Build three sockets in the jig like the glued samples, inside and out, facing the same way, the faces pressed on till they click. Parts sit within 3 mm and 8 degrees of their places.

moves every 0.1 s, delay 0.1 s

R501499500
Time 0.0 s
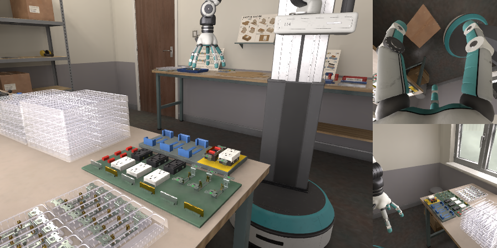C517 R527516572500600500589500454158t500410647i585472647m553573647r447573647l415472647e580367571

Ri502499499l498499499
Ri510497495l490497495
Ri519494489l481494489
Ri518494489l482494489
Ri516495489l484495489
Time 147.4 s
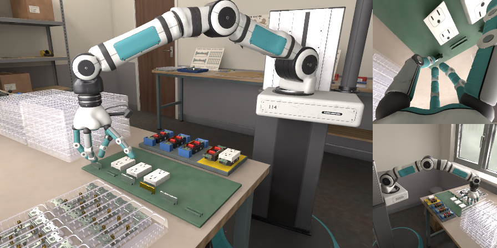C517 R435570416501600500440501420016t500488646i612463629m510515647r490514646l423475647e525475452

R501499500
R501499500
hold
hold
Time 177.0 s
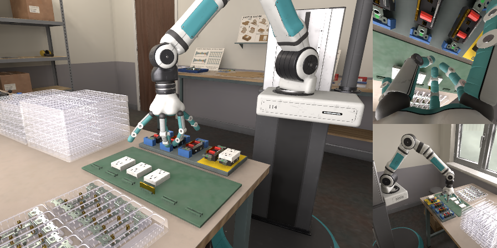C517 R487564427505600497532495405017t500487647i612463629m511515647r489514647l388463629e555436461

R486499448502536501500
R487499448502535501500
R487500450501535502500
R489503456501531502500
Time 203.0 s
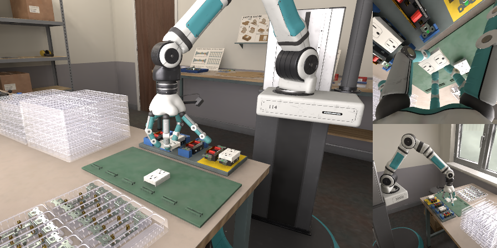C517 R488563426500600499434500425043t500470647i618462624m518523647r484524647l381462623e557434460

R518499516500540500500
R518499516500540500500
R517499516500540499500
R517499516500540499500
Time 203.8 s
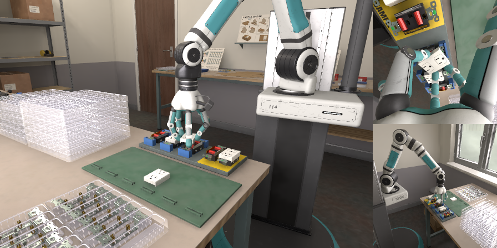C517 R503563440500600500407500537043t500470647i618462624m518523647r484524647l381462623e568427468

R507506507500516500500
R503504504500507500500
R501501501500502500500
hold
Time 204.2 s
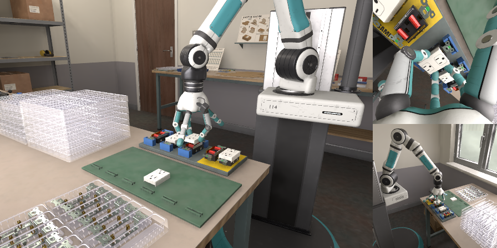C517 R506565443500600500421500561043t500470647i618462624m518523647r484524647l381462623e569427469

hold
hold
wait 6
R501504501500501501500
R501507501501502502500
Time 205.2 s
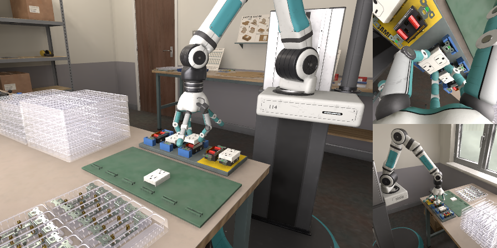C517 R506565443500600500421500561043t500470647i618462624m518523647r484524647l381462623e569427469

R501507500
R501507500
R500506501
R500504501
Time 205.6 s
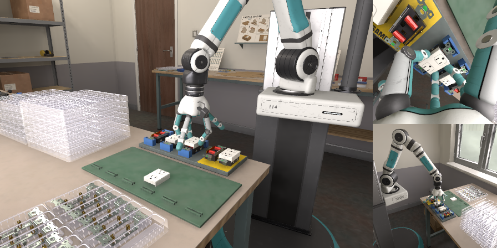C517 R506568443498600501422498563043t500470647i618462624m518523647r484524647l381462623e568428468

hold
hold
hold
hold
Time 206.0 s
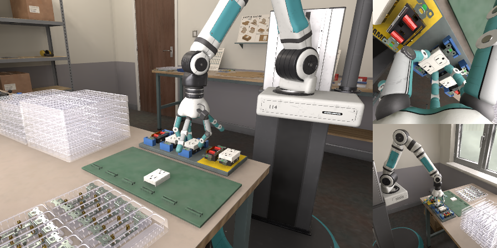C517 R506569443498600501422498563043t500470647i618462624m518524647r484524647l381462623e567428467

Rt500490499m504505499r496505499
Rt500492498m503504499r497504499
Rt500493497r497504499
Rt500494499m503505500r496505500
Rt500499501m502503500r497503500
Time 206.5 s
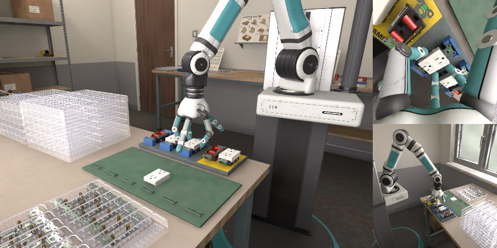C517 R506569443498600501422498563053t500463645i618462624m521527646r481528646l381462623e567428467

Rt500501502m501502500
Rr499500501
hold
Rr500499500
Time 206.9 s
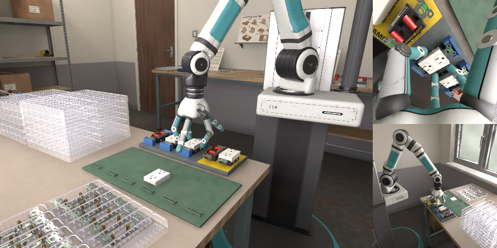C517 R506569443498600501422498563058t500463646i618462624m522529646r478530647l381462623e567428467

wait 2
R499490498
R496482493
R488486478
R479495463500499499500
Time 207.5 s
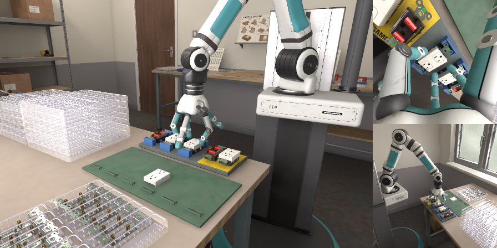C517 R505565441498600501422498563058t500463646i618462624m522530646r478529646l381462623e569427468

R473499455
R472499453499499499500
R473499453
R474500454499499500500
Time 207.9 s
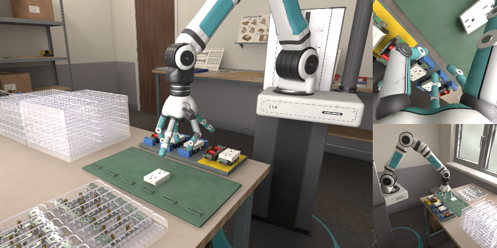C517 R494564422500600501421499562058t500463646i618462624m522530646r478529646l381462623e560433459

R475502456499498500500
R477504460
R484509472
R491513485
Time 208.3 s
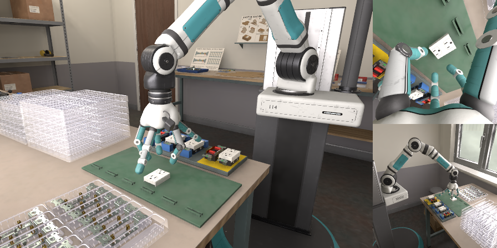C517 R483565403501600501420500560058t500463646i618462624m522530646r478529646l381462623e551443448

R497509495
R500502500
hold
hold
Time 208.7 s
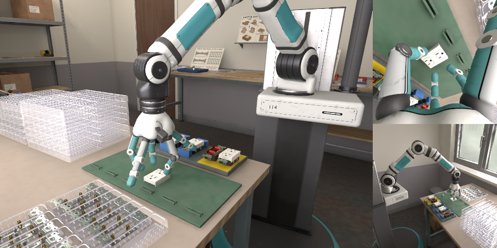C517 R480569398500600500420500560058t500463646i618462624m522530646r478529646l381462623e548447445

hold
R500506501
R500512501
R501514500
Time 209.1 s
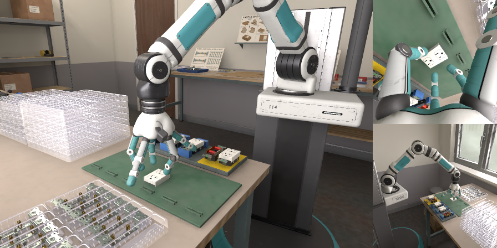C517 R480570399500600500420500560058t500463646i618462624m522530646r478529646l381462623e548448445

R501511500
R500506501
hold
R501499501
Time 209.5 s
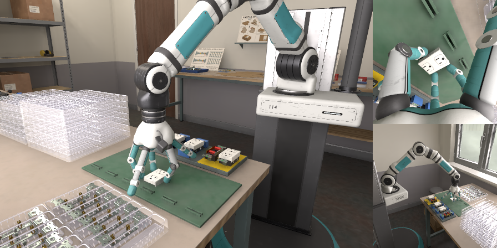C517 R480575398500600500420500560058t500463646i618462624m522530646r478529646l381462623e546450444

hold
Rt500509500m496495500r504495500
hold
Rr504495500
Rm497496500r503496500
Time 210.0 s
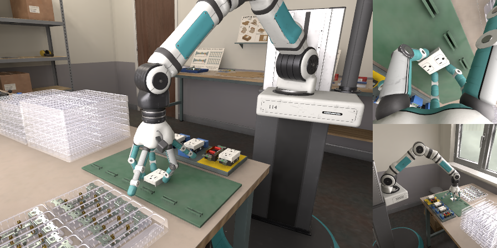C517 R480575399500600500420500560049t500469647i618462624m520527646r481527647l381462623e546450444

Rt500504500m496495500r504494500
Rt500505499
Rt500507499m495495500r505493499
Rt500508497m494494499r506492497
Rt500509496m494493497r505492496
Rt500510494r504493496
hold
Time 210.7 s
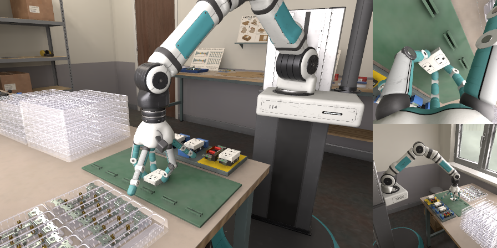C517 R480575399500600500420500560043t500470647i618462624m517524648r483524648l381462623e546450444

hold
hold
R500487503
R500474508
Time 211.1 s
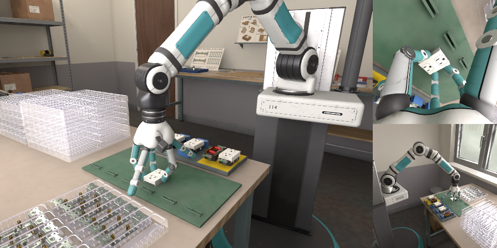C517 R480575399500600500420500560043t500471646i618462624m516525648r482525647l381462623e546450444

R499470523
R498475539500499500500
R496484550
R495493556
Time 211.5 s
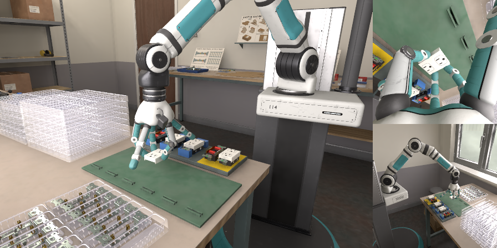C517 R479563411500600500420500560043t500471646i618462624m516525648r482525647l381462623e551442451

R495498558
R496499559501499500500
R496500560
R496499559
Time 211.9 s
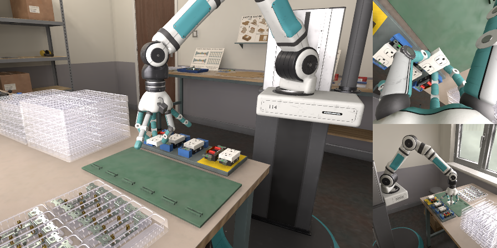C517 R477563437500600500419500559043t500471646i618462624m516525648r482525647l381462623e552437463

R496499558500499500500
R497500554
R498503541
R499506526
